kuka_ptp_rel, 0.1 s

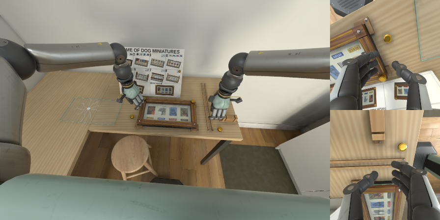R joints 106 37 -126 99 -63 11 -33, 531 -236 82, -4 1 -100, -100 -5 4, 31, tips 0 -25 145, 23 23 147, 0 24 146, -23 23 147. L joints 97 35 -112 90 -71 7 29, 567 214 82, -1 -3 -100, 43 90 -3, 32, tips 0 25 145, 23 -23 146, 0 -24 147, -23 -24 146. Torso joints 720. Base. Head 4 54. Camera 129 5 656, 58 4 -82, 7 -100 0

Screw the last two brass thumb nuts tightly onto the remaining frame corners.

R: PTP_REL {A1 0.24, A2 1.05, A3 -0.04, A4 1.40, A5 -0.52, A6 -0.81, A7 -11.90}
R: GRIP(30.7)
L: PTP_REL {A1 -0.54, A2 1.21, A3 1.03, A4 1.46, A5 -0.50, A6 -1.19, A7 12.01}
L: GRIP(31.1)
